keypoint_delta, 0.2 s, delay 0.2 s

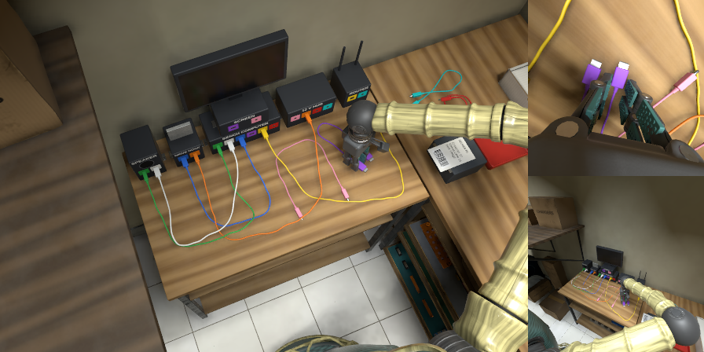R 261 1299 594, 7 100 -6, -68 0 -73, 24. Camera 1320, -1 92 38, 100 1 0

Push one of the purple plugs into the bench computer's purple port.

R500502501482501480515500515
